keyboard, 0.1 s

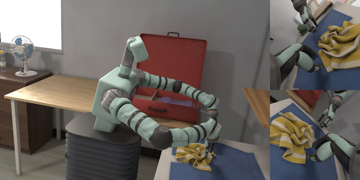R 431 667 1115, -1 100 0, 54 0 84, 27, tips 13 20 104, 18 59 105, 3 59 105. L 497 667 1292, 0 100 0, -12 0 99, 27, tips 12 -19 104, 17 -59 106, 3 -59 105. Base. Camera 748, 2 31 95, 100 -8 0

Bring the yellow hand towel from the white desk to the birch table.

R> d3 f9 w1 q2 x1 L> d3 f9 s3 e2
